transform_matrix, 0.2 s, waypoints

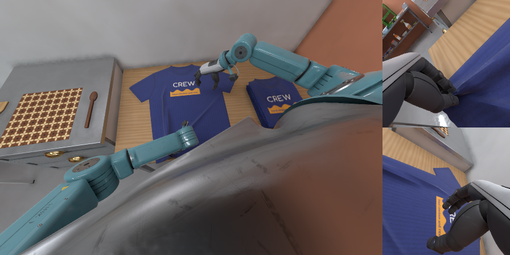R 426 -326 1002, 0 0 -100, 80 60 0, 60, tips 15 9 124, 21 84 126, 4 84 125. L 286 -14 849, 1 0 -100, -41 -91 0, 0, tips 16 -35 125, 22 -50 125, 6 -51 125. Base. Head -32 65. Camera 85 -32 1465, 37 -22 -90, -52 -85 0
right matrix: -0.595 0.803 0.003 0.426 0.803 0.595 -0.004 -0.326 -0.005 0.000 -1.000 1.002; gripper: 0.060; thumb: 0.015 0.009 0.124; index: 0.021 0.084 0.126; middle: 0.004 0.084 0.125
left matrix: 0.914 -0.405 0.006 0.286 -0.405 -0.914 -0.001 -0.014 0.005 -0.001 -1.000 0.849; gripper: 0.000; thumb: 0.016 -0.035 0.125; index: 0.022 -0.050 0.125; middle: 0.006 -0.051 0.125
base: 0.000 0.000 0.000
head: -0.551 1.127

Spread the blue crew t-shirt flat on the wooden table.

right gripper: 0.061; index: 0.021 0.085 0.126; middle: 0.004 0.085 0.125
left matrix: 0.907 -0.421 -0.002 0.285 -0.421 -0.907 0.004 -0.003 -0.003 -0.003 -1.000 0.864; thumb: 0.020 -0.074 0.104; index: 0.018 -0.026 0.112; middle: 0.005 -0.038 0.118
